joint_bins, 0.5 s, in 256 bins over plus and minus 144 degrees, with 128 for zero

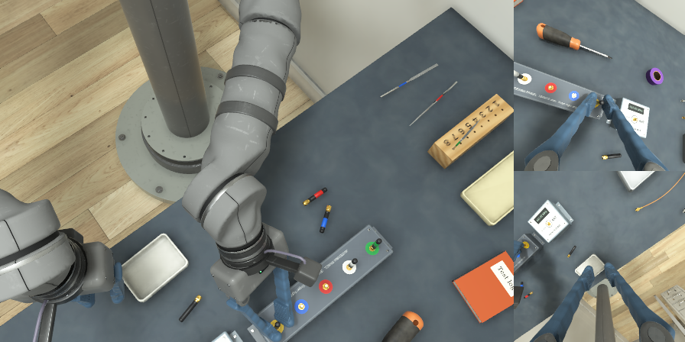R joints 66 36 -49 78 119 -141 105, 620 -305 156, 0 0 -100, -34 -94 0, 22. L joints 71 -20 -68 25 51 -72 92, 763 -115 69, 57 -1 -82, 31 -93 22, 12. Camera 801 -167 821, -33 18 -93, 48 88 0

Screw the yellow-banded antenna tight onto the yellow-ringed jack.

128 128 128 128 128 128 128 44 128 129 129 128 131 129 116 1
